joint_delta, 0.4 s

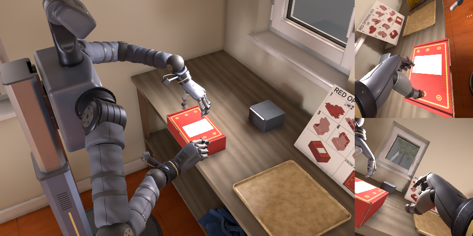R joints -37 60 -20 135 -85 -43 126, 393 -232 912, 80 24 -55, 57 -1 82, 40, tips 15 9 125, 15 84 125, 7 44 74, -10 40 66, -21 39 60. L joints 61 34 -72 105 63 -63 8, 500 26 884, -3 4 -100, -52 85 5, 80, tips 15 1 124, 21 -94 125, 4 -94 125, -12 -94 122, -27 -93 108. Torso joints 686. Base. Camera -63 -1022 1808, 33 71 -63, 89 -45 -5

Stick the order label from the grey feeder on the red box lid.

R504499499496500503502499t500500500i501500500m500500500r500500500l500500500 L485450464419496540442501t500500500i500500500r500501500l500497499 B500500500
